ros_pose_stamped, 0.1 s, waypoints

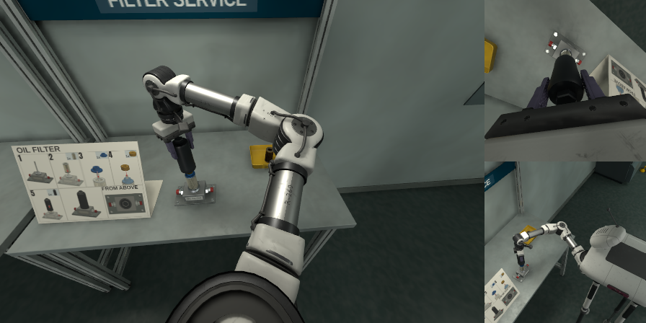R 731 153 258, -1 -1 -100, -71 71 0, 58. Base. Head -5 44. Camera 252 -7 659, 71 -6 -70, -9 -100 0
pose: {position: {x: 0.7315, y: 0.1526, z: 0.2581}, orientation: {x: 0.384, y: -0.923, z: 0.004, w: 0.006}}
gripper: {position: 0.0577}
base: {forward: 0.0000, left: 0.0000, turn_left: 0.000}
head: {pan: -0.088, tilt: 0.775}

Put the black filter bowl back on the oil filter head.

pose: {position: {x: 0.7303, y: 0.1518, z: 0.2383}, orientation: {x: 0.381, y: -0.925, z: 0.006, w: 0.005}}
gripper: {position: 0.0477}
base: {forward: -0.0003, left: -0.0001, turn_left: 0.000}
head: {pan: -0.086, tilt: 0.774}
